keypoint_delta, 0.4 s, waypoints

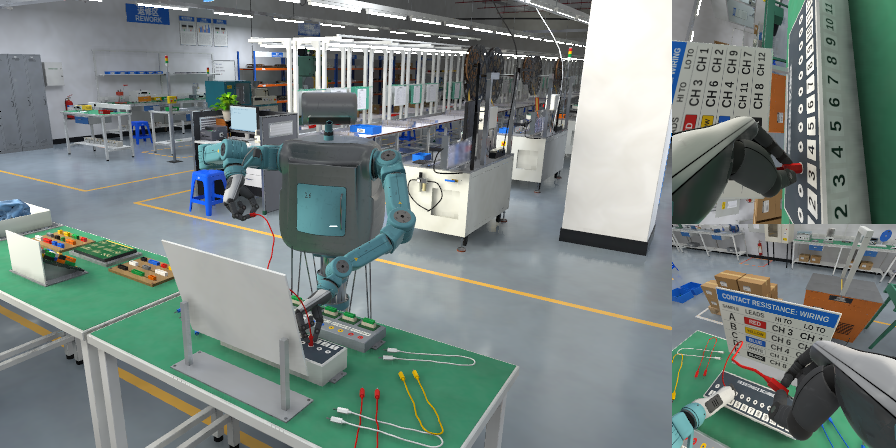R -246 432 1511, 59 80 -10, -56 31 -77, 0, tips 18 35 107, 19 56 108, 6 45 63. L -66 746 1367, 13 81 -58, 94 8 32, 0, tips 13 -38 123, 16 -57 126, 6 -45 63. Base. Camera 832, 0 28 96, 100 -1 0

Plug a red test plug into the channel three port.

R500501500498501494503498501t503517490i503483488m500500501 L499500497508501506500502503t506470485i507534482m500500500 B500500500
